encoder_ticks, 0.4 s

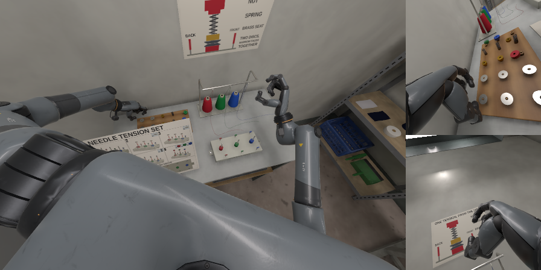R joints 5 13 -7 101 136 -34 -58, 581 -34 364, 32 95 5, 64 -25 72, 20, tips 17 21 107, 26 71 109, 6 44 75, -13 40 67. L joints 0 79 -33 75 130 -31 -68, 424 566 58, 1 0 -100, -91 42 -1, 20, tips 17 -22 108, 26 -71 109, 6 -44 75, -13 -40 67. Torso joints 856. Base. Head 22 62. Camera 109 24 741, 44 17 -88, 37 -93 0
2102,2200,1968,3195,3590,1666,1388,20,17,21,107,26,71,109,6,44,75,-13,40,67,2054,2951,1669,2901,3530,1694,1274,20,17,-22,108,26,-71,109,6,-44,75,-13,-40,67,856,0,0,2048,2295,2754

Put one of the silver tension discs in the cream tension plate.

2101,2200,1967,3196,3590,1667,1388,19,17,21,107,26,71,109,6,44,75,-13,40,67,2088,2893,1635,2836,3524,1699,1240,20,17,-22,108,26,-71,109,6,-43,75,-13,-39,67,856,0,0,2048,2295,2754
